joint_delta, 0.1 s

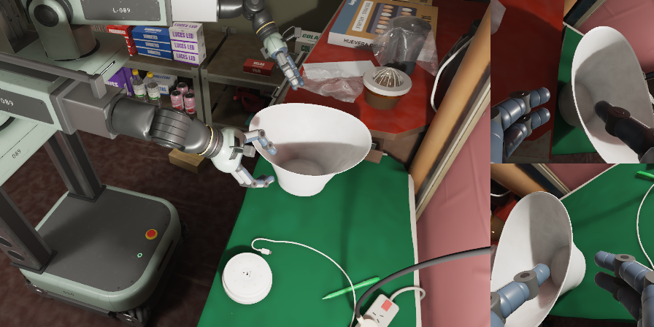R joints 1 86 63 38 -47 86, 690 -69 214, 65 44 -63, 1 -82 -57, 45, tips 0 -32 145, 12 30 146, -12 30 146. L joints 23 86 104 47 -62 66, 690 265 213, 64 -44 -63, 0 -82 57, 45, tips 0 32 145, 12 -31 146, -12 -31 146. Torso joints 612. Camera 793 -595 769, -20 67 -72, 96 28 0

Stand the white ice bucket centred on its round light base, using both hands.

R495494506501508500496t500504500i500496500m500496500 L494495504500508500494t500495500i500505500m500505500
